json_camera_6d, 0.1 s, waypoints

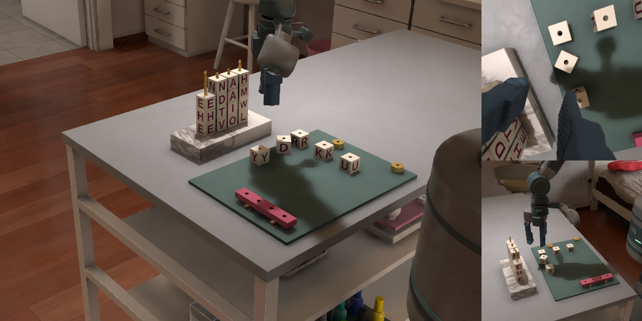R 63 -129 1402, -3 88 48, 13 48 -87, 36. Base. Camera 679, 2 -88 -47
{"arm": {"position": [0.063, -0.129, 1.402], "rotation": [0.991, -0.034, 0.128, 0.129, 0.476, -0.870], "gripper": 0.036}, "base": [0.000, 0.000, 0.000]}

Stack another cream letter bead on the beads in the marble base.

{"arm": {"position": [0.086, -0.070, 1.423], "rotation": [1.000, 0.031, -0.001, -0.015, 0.477, -0.879], "gripper": 0.036}, "base": [0.000, 0.001, 0.000]}
